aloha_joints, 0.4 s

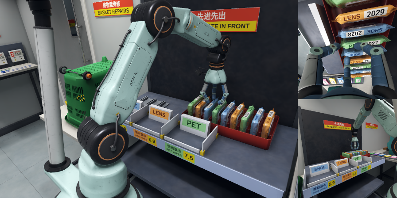R joints 12 20 86 3 64 24, 501 -103 147, 0 1 -100, 80 -60 -1, 42, tips 0 -29 147, 25 14 147, -25 14 147. Torso joints 173. Base. Camera -287 -429 556, 66 62 -43, 65 -75 -8
[0.208, 0.351, 1.500, 0.049, 1.109, 0.416, 0.29, 0.000, -0.029, 0.147, 0.025, 0.014, 0.147, -0.025, 0.014, 0.147, 0.173, 0.000, 0.000, 0.000]

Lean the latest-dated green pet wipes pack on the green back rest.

[0.352, 0.527, 1.206, 0.067, 1.226, 0.861, 0.29, 0.000, -0.029, 0.147, 0.025, 0.014, 0.147, -0.025, 0.014, 0.147, 0.173, 0.000, 0.000, 0.000]
